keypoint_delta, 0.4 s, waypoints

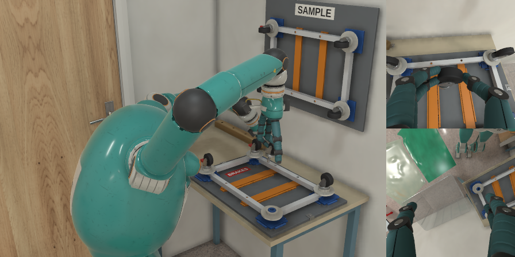R 199 499 1088, 0 100 0, -11 0 99, 126, tips 0 -75 146, 12 74 147, -12 74 147. L 292 709 1549, 55 80 24, 41 -1 -91, 39, tips 0 29 144, 12 -26 146, -12 -28 146. Base. Camera 1691, -1 38 93, 100 3 0

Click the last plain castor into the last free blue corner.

R500500500499500500499500500 L474522342507484534513484504t500462482i500530488m500533487
